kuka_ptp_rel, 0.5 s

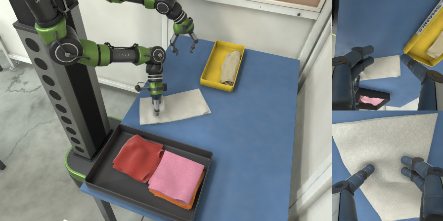R joints -49 1 70 -37 -88 -61, 348 -16 18, 1 0 -100, -45 89 0, 48, tips 0 -33 146, 12 32 147, -12 32 146. L joints 4 -27 116 -11 -46 -152, 374 244 152, 11 -10 -99, 90 42 6, 49, tips 0 33 146, 12 -33 147, -12 -33 147. Torso joints 822. Base. Camera 689 -718 892, -25 60 -75, 92 39 0

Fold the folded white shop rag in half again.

R: PTP_REL {A1 -1.69, A2 1.43, A3 -1.63, A4 4.43, A5 -5.91, A6 9.31}
R: GRIP(50.1)
L: GRIP(48.5)
